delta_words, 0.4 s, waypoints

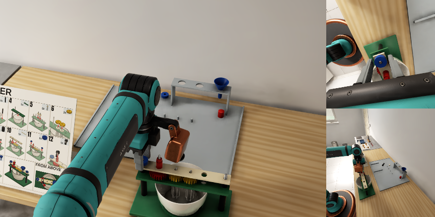R -54 786 762, 0 100 -1, 35 0 94, 38. Base. Camera 1801, 0 62 78, 100 0 0

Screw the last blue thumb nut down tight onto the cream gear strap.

R up 28 away 5 ccw 1 B500500500
